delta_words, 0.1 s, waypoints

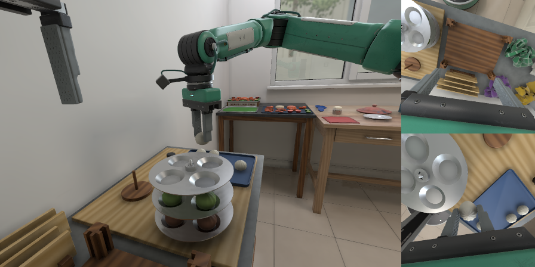R -3 156 469, 1 100 0, -54 0 84, 36. L -157 12 145, 0 100 0, -27 0 -96, 110. Base. Camera 1164, -2 31 95, 100 5 0

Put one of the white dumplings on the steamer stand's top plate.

R left 32 up 18 near 65 ccw 3 close 1 L right 0 tipaway 0 B500500500
